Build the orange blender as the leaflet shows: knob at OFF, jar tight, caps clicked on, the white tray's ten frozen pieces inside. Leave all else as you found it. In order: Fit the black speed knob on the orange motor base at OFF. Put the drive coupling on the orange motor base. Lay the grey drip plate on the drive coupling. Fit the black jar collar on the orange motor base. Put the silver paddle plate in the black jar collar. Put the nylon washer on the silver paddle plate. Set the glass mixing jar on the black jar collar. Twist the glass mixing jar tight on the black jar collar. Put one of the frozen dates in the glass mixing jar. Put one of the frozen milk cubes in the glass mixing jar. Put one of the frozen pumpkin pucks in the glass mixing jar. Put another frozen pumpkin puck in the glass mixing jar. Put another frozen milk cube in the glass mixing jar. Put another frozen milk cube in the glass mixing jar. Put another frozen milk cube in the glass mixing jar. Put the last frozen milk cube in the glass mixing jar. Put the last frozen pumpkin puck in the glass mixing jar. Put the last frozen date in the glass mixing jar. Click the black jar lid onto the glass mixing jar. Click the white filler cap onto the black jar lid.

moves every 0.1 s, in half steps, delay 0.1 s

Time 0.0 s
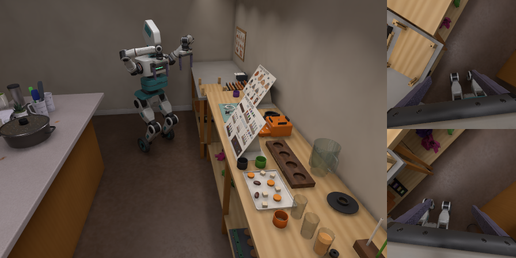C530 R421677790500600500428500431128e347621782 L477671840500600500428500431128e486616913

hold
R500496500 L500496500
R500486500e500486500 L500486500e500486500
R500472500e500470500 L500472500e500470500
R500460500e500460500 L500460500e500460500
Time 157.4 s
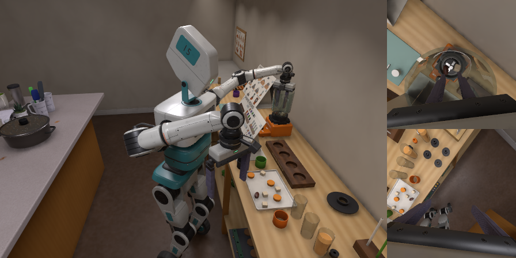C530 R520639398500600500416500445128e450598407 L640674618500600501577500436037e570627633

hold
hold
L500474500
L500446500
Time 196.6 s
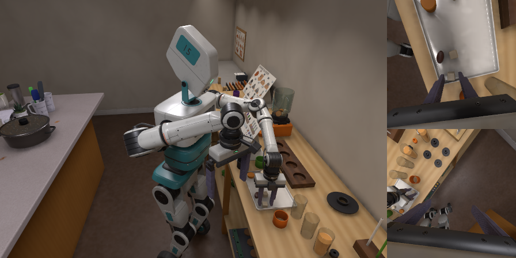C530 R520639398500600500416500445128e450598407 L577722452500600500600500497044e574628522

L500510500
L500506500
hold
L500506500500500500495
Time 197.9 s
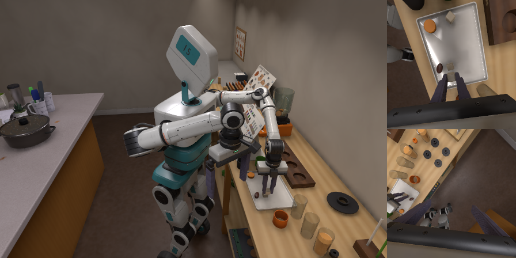C530 R520639398500600500416500445128e450598407 L582712465500600500600500497024e581616535

L539460594
L537458594
L536454591e510466592
L536450589e503468589
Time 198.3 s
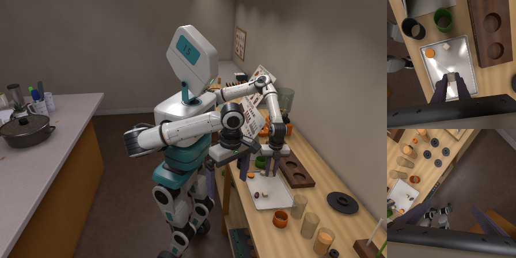C530 R520639398500600500416500445128e450598407 L590703486500600499600500497024e588608556

L535446587e498474590
L534442584
L533440582
L531436579e490496583
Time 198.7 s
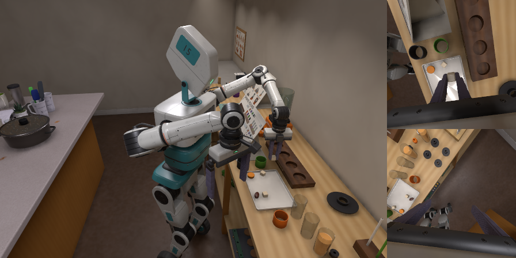C530 R520639398500600500416500445128e450598407 L598691505500600500600500497024e587602577

L532432577e491506579
L532428576
L531426573
L530424571
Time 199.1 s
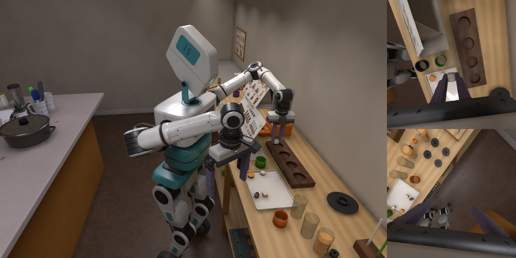C530 R520639398500600500416500445128e450598407 L605676522500600500600500497024e585602595

L530424571
L529426572
L529426572
L529426572e478490529
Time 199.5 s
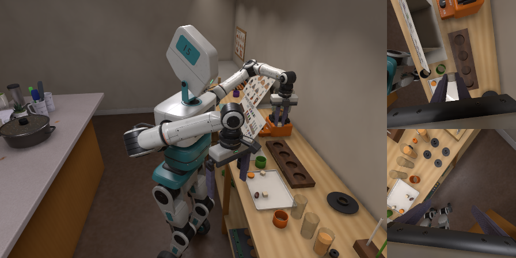C530 R520639398500600500416500445128e450598407 L610662536500600500600500497024e580602606

L529426572
L530426571
L529426572
L531430575
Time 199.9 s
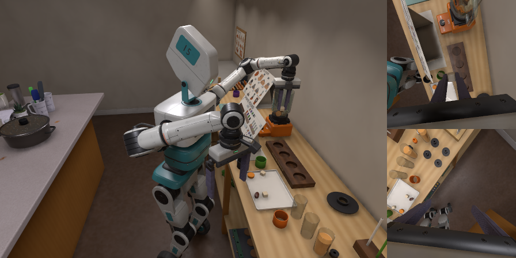C530 R520639398500600500416500445128e450598407 L617643554499600500600501497024e576601612

L534436578e480476504
L536450585e470464503
L538464592e470466503
L540484597e479482506
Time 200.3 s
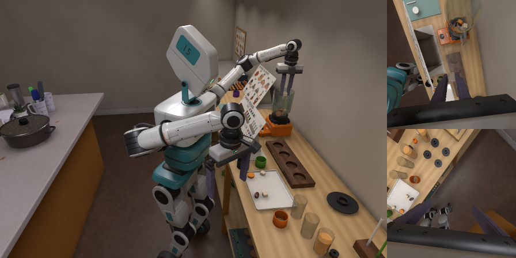C530 R520639398500600500416500445128e450598407 L624630572499600500600501497024e572596613

L542502599e490498511
L542520598e501514515
L541534595e508528520
L540544591e515538518
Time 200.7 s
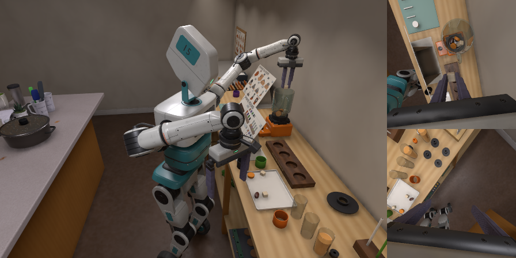C530 R520639398500600500416500445128e450598407 L633629593499600499600501497024e570595616

L538552586e517546518
L531564575e515554524
L525574560e512560529
L517580539e504560533
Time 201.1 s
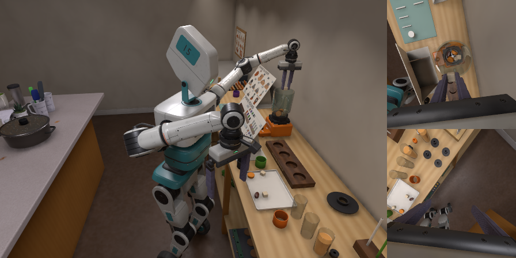C530 R520639398500600500416500445128e450598407 L640640611499600500600501497024e573605620

L510586522
L505588510
L502586501498500499513
L501574498
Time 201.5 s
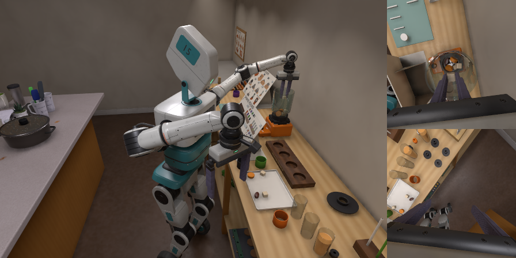C530 R520639398500600500416500445128e450598407 L643657618500600501600500497024e573617627

L500556500
L500530500
hold
hold
